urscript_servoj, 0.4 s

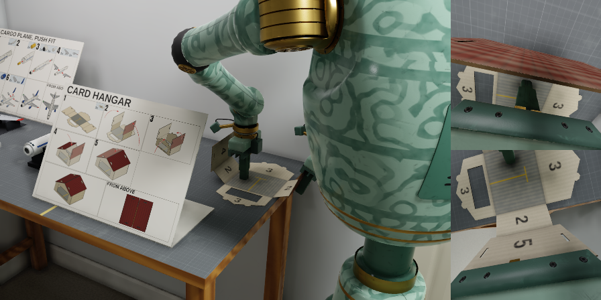R joints 22 12 -67 95 39 -84 46, 334 37 838, 27 28 -92, 71 -70 0, 0. L joints 72 22 -116 72 98 -61 -62, 452 156 833, -2 -2 -100, 71 -71 0, 0. Torso joints 455. Base. Camera -691 570 1460, 87 -27 -41, -28 -96 3
servoj([0.3865, 0.2070, -1.1634, 1.6611, 0.6757, -1.4695, 0.8075]) # right
rq_move(255) # right
servoj([1.2628, 0.3890, -2.0295, 1.2616, 1.7078, -1.0701, -1.0749]) # left
rq_move(255) # left
set_torso([0.455])
set_base([0.000, 0.000, 0.0000])

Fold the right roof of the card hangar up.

servoj([0.4334, 0.1412, -1.1257, 1.6495, 0.7621, -1.5937, 0.8332]) # right
servoj([1.2529, 0.3855, -2.0268, 1.2517, 1.7164, -1.0659, -1.0877]) # left
set_base([0.000, 0.000, 0.0004])
